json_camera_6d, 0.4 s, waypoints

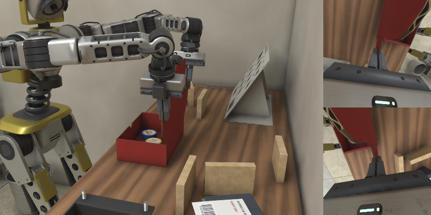R 7 21 910, 4 85 53, 96 11 -25, 2. L 90 -80 1189, -7 99 15, -96 -11 25, 2. Base. Camera 515, 0 -94 -34
{"right": {"position": [0.007, 0.021, 0.910], "rotation": [0.267, -0.519, 0.812, 0.963, 0.110, -0.247], "gripper": 0.002}, "left": {"position": [0.090, -0.080, 1.189], "rotation": [-0.260, 0.130, -0.957, -0.963, -0.110, 0.247], "gripper": 0.002}, "base": [0.000, 0.000, 0.000]}

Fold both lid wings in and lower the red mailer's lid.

{"right": {"position": [0.001, 0.022, 0.912], "rotation": [0.396, -0.503, 0.769, 0.916, 0.155, -0.370], "gripper": 0.000}, "left": {"position": [0.084, -0.079, 1.191], "rotation": [-0.126, 0.139, -0.982, -0.991, -0.063, 0.118], "gripper": 0.000}, "base": [0.000, 0.000, 0.000]}
